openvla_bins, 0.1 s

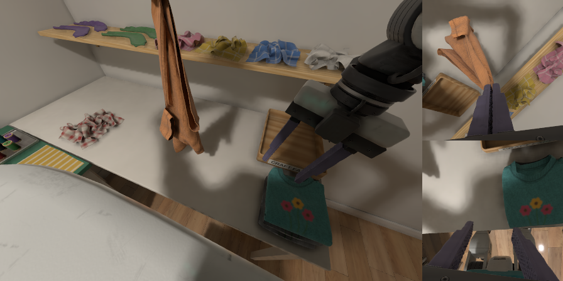R 162 55 313, -19 66 73, 77 56 -30, 68. L -93 -236 207, 20 18 96, -52 -81 26, 2. Base. Head 24 49. Camera 1281, 0 -65 -76

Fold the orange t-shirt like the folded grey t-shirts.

127 125 128 126 131 142 145 129 128 128 125 128 122 0 128 128 128 128 128
